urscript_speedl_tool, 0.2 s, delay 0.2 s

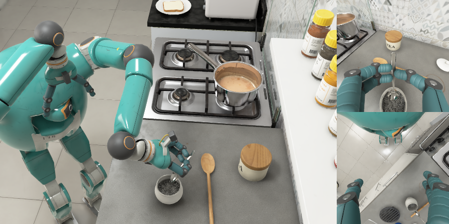R -303 729 746, 0 100 0, 77 0 64, 126, tips 0 -75 146, 12 74 147, -12 74 147. L 54 830 599, 74 62 26, 31 3 -95, 2, tips 0 11 129, 12 -9 130, -12 -7 130. Camera 994, 0 72 69, 100 0 0

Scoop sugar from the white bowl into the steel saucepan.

speedl(in_tool([0.000, 0.000, 0.000, 0.00, 0.00, 0.00]), a=5) # right
rq_move(0) # right
set_thumb([0.000, 0.000, 0.000]) # right
set_index([0.000, 0.000, 0.000]) # right
set_middle([0.000, 0.000, 0.000]) # right
speedl(in_tool([-0.019, 0.001, 0.004, -0.03, 0.22, 0.02]), a=5) # left
rq_move(255) # left
set_thumb([0.000, 0.000, 0.000]) # left
set_index([0.000, 0.000, 0.000]) # left
set_middle([0.000, 0.000, 0.000]) # left
